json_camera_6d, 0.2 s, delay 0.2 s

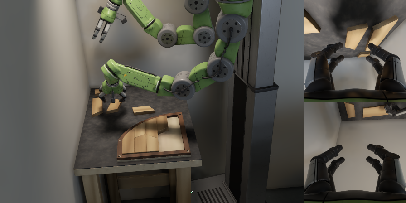R -260 -319 1798, -47 78 41, 4 48 -87, 60, tips 18 -38 147, 18 38 147, -18 38 147, -18 -38 147. L -189 -22 1777, -9 43 90, -99 1 -10, 60, tips 19 38 146, 18 -38 147, -18 -38 146, -18 38 146. Base. Camera 910, -6 -87 -49
{"right": {"position": [-0.260, -0.319, 1.798], "rotation": [0.883, 0.393, 0.257, 0.040, 0.483, -0.875], "gripper": 0.060, "thumb": [0.018, -0.038, 0.147], "index": [0.018, 0.038, 0.147], "middle": [-0.018, 0.038, 0.147], "ring": [-0.018, -0.038, 0.147]}, "left": {"position": [-0.189, -0.022, 1.777], "rotation": [0.052, 0.902, -0.429, -0.995, 0.009, -0.102], "gripper": 0.060, "thumb": [0.019, 0.038, 0.146], "index": [0.018, -0.038, 0.147], "middle": [-0.018, -0.038, 0.146], "ring": [-0.018, 0.038, 0.146]}, "base": [0.000, 0.000, 0.000]}

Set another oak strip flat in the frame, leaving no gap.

{"right": {"position": [-0.260, -0.319, 1.799], "rotation": [0.883, 0.392, 0.257, 0.041, 0.481, -0.876], "gripper": 0.061, "thumb": [0.018, -0.038, 0.147], "index": [0.018, 0.038, 0.147], "middle": [-0.018, 0.038, 0.147], "ring": [-0.018, -0.038, 0.147]}, "left": {"position": [-0.260, -0.036, 1.823], "rotation": [0.089, 0.903, -0.421, -0.993, 0.047, -0.109], "gripper": 0.060, "thumb": [0.019, 0.038, 0.147], "index": [0.018, -0.038, 0.147], "middle": [-0.018, -0.037, 0.146], "ring": [-0.018, 0.038, 0.147]}, "base": [0.000, 0.000, 0.000]}
